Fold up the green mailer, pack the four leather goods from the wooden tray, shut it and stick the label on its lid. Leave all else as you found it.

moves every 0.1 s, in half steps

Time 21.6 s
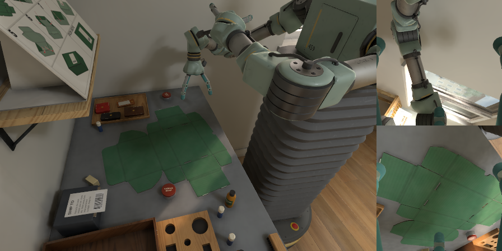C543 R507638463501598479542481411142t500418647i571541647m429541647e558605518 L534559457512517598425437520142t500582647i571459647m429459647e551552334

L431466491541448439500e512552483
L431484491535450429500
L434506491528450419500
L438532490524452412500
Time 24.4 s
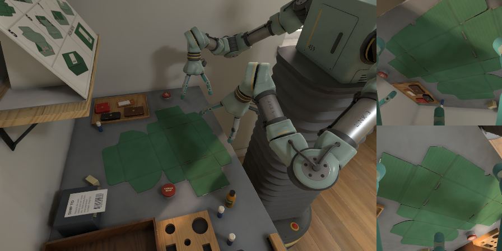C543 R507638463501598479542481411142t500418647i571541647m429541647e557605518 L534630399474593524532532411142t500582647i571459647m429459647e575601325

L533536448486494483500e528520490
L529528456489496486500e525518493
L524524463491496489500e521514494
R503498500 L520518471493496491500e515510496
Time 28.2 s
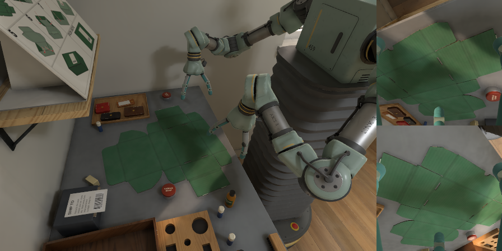C543 R507638463501598479542481411142t500418647i571541647m429541647e558605518 L541638387485598514540519410142t500582647i571459647m429459647e581604321

E545507
E580512
E611516
E629519
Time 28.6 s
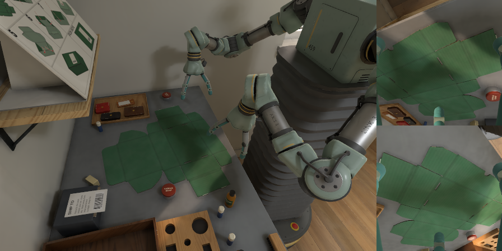C543 R507638463501598479542481411142t500418647i571541647m429541647e558605518 L541638387485598514540519410142t500582647i571459647m429459647e581604321

E632520
E619518
E591513
E555508
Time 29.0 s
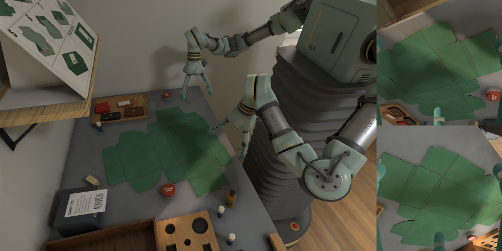C543 R507638463501598479542481411142t500418647i571541647m429541647e558605518 L541638387485598514540519410142t500582647i571459647m429459647e581604321

hold
hold
hold
hold
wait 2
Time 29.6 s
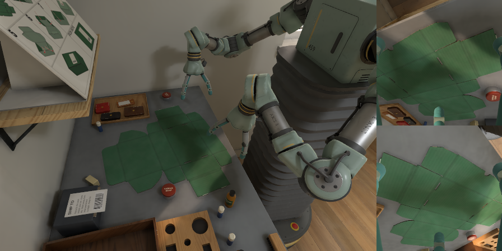C543 R507638463501598479542481411142t500418647i571541647m429541647e558605518 L541638387485598514540519410142t500582647i571459647m429459647e581604321

R502526498t500505500i496498500m504498500 L504526501t500495500i496503500m504503500
R504556499t500512500i490494500m510494500 L504556499500502502500t500488500i490506500m511506500
R504580499t500511500i490494500m510494500 L504582499t500488500i490506500m510506500e556568526
R504584501t500509499i491495499m509495499 L502586498t500491500i490505500m509505500e561568529
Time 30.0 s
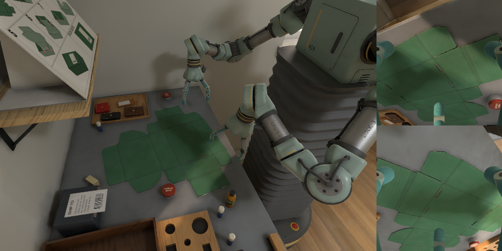C543 R507648463501598479542481411124t500430647i561535647m439535647e561610515 L541648387485598514539519410124t500570647i561465647m439465647e586610323

R504586499t500506500i491495500m509495500 L504586499t500494500i490505500m509505500e559562531
R504584499t500505500i490494500m510494500 L505584497500500502500t500495500i490505500m510505500
R504574499t500506500i490494500m510494500e531542461 L504574499t500495500i491506500m510505500
R504558501502502502500t500507500i490494500m510494500 L502560498t500493500i491506500m510506500
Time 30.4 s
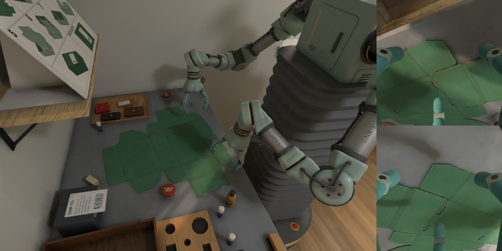C543 R508661463501598479542480411104t500436647i551529647m449529647e567619509 L542661387485598514538519410105t500564647i551470647m449470647e596620328

R504534499t500508500i490494500m510494500 L502536498t500492500i490506500m510506500
Rt500508500i490494499m510494499 Lt500492500i490506500m510506500
R502502500t500508500i490494495m510494495 Lt500492500i490506496m510506496
Rt500508500i490494491m510494491 Lt500492500i490506491m510506491
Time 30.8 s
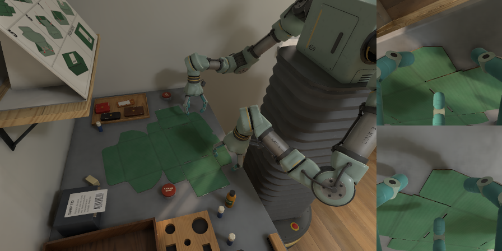C543 R508666463500598479541481411075t500447647i536521644m464521644e569621507 L542666387484598514538519410076t500553647i537479645m463479645e599622329

Rt500509500i488494487m512493487 Lt500492499i489506487m510506487
Rt500511495i490494490m510494490 Lt500490497i490505490m510506490
Rt500512492i497498495m503498495 Lt500488492i496502494m504502494
Rt500512489i497498499m503499499 Lt500488490i497502498m503502498
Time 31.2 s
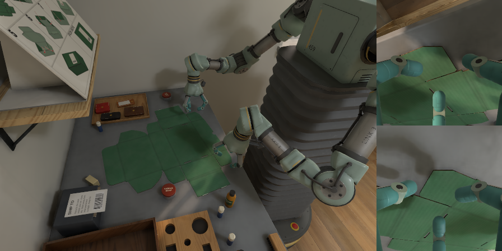C543 R508666463500598479541481411050t500462641i526515633m474515633e569621507 L542666387484598514538519410051t500539641i527485633m473485633e599622329

Rt500512490i498499500m502499500 Lt500488489i498502499m502502499
Rt500508498i495497498m505497498 Lt500490495i496502498m504502498
Rt500506500i487493493m513493493 Lt500494500i488507494m512507494
Rt500495502i500501500m499500500 Lt500505503i499500500m501500500
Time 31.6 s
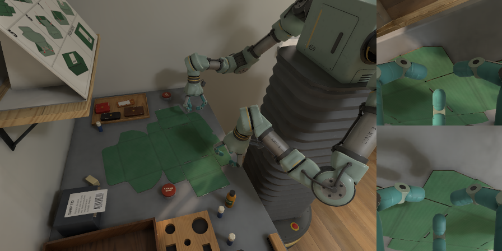C543 R508666463500598480541481411030t500472636i518511629m482511629e569621507 L542665387484598514538519410033t500528635i519489630m480489630e599622329

Rt500499497i504502502m496502502 Lt500502498
R502500498t500500497 L502500500t500499496
R502512498t500502498i502501501m498501501 L502514500t500498497i502499501m498499501
R502526498t500505498i491495496m509495496 L502526500t500495498i492505496m508505496
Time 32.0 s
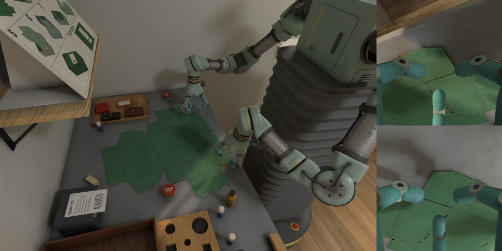C543 R508667463500598480541481411039t500471633i523513632m476513632e570622507 L542667387484598514539519410039t500529633i523487632m477486632e599622329

R502530500t500501499i501500500m500501500 L502532500t500499500i501500501m499500501
R502526500i502501501 L502526500t500499500
R502518500t500499500i505503502m495503502 L502520500i505497502m495497502
R502512498 L502512500
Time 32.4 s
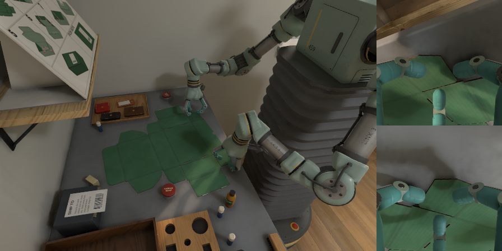C543 R508671463500598480541481411038t500472632i523513632m477514632e571623505 L542671387484598514539519410038t500528632i523487633m477487633e601624330

R502506498 L502506498
hold
hold
R502498500 L502498500
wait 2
L502498500
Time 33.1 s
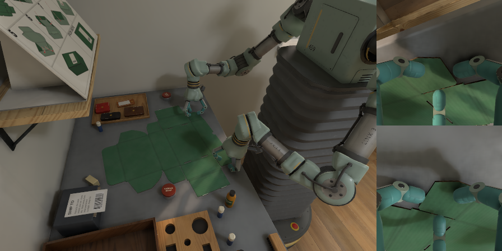C543 R508673463500598480541481411040t500472632i524514632m476514632e571623505 L542673387484598514538519410040t500528632i524486633m476486633e601624331

R502498500
R502500498 L502500500
hold
R502502498
hold
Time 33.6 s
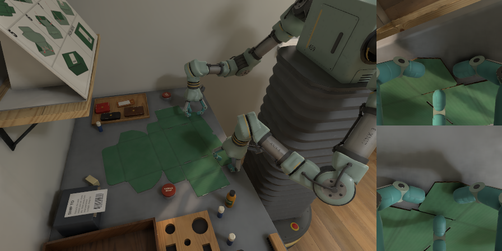C543 R508673463500598480541481411040t500472632i524514632m476514632e571623505 L542673387484598514538519410040t500528632i524486633m476486633e601624331

hold
R504500499t500500501 L500498500
R506500493498500500500 L499500506
R509500488 L496502509
R509500486 L496502511
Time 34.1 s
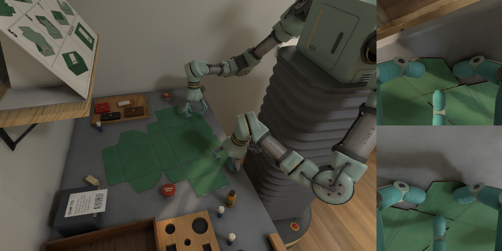C543 R508673462500598479541481411039t500472632i524514632m476514632e571624505 L541673388484598514538519410040t500528632i524486633m476486633e601625332

R509498488 L496498509
R508492493 L499488506
R509484496t500500501 L499480504502502500500
R520484502498504500500 L504480503502506500500
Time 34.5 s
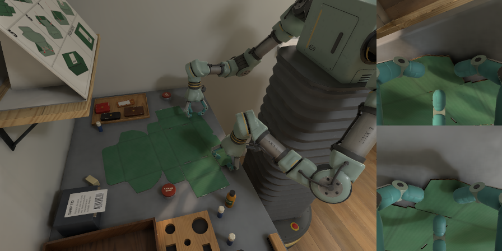C543 R509672461500598479541481411041t500470634i524514632m476514632e572624505 L541672389484598514538519410041t500530633i524486633m476486633e600625332

R535488507500510500500 L505486503502510500500
R547494512500514500500t500503499 L510494502500514500500
R550494513500514500500 L510496502500516500500t500497499
R550496513498516500500t500504498e541512521 L510498502500516500500
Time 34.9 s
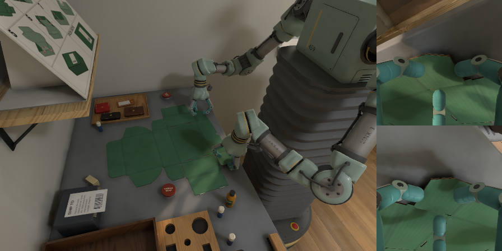C543 R515671463498598479535481408041t500470634i524514632m476514632e577625509 L542671389485598515532519407042t500530633i524486633m476486633e599624331

R547494510498514500500 L507494504500514500500t500496499
R534482503500510500500 L505482507502510500500t500496498
R520468494t500504498 L501466513t500495498
R512456482 L498454520
